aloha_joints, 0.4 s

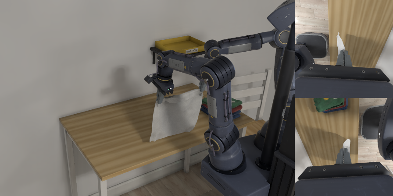R joints -37 27 20 92 -31 75 -25, 373 56 270, 20 -1 -98, -98 0 -20, 2. L joints 10 -7 7 107 -20 67 -89, 371 305 270, 21 0 -98, 98 0 21, 2. Torso joints 437. Base. Camera -737 1049 985, 75 -46 -47, -51 -86 2
[0.173, -0.130, 0.129, 1.875, -0.342, 1.178, -1.550, 0.02, -0.642, 0.478, 0.348, 1.599, -0.548, 1.316, -0.437, 0.02, 0.437, 0.000, 0.000, 0.000]

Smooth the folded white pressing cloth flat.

[0.183, -0.022, 0.117, 1.877, -0.371, 1.068, -1.524, 0.00, -0.597, 0.539, 0.320, 1.614, -0.583, 1.217, -0.457, 0.00, 0.437, 0.000, 0.000, 0.000]
